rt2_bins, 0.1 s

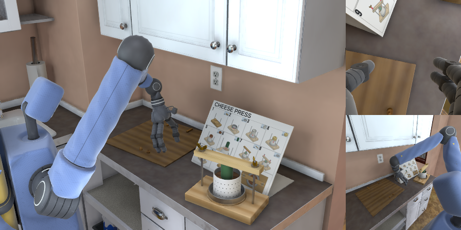R 617 -9 1018, 10 -31 -95, -86 -51 8, 109, tips 0 -67 176, 15 65 178, -15 65 178. Base. Camera -80 -1454 1826, 41 83 -39, 89 -46 -3

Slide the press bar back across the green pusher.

0 116 124 137 135 128 125 71 128 128 128 128 128 128 128 128 128 128 128 128
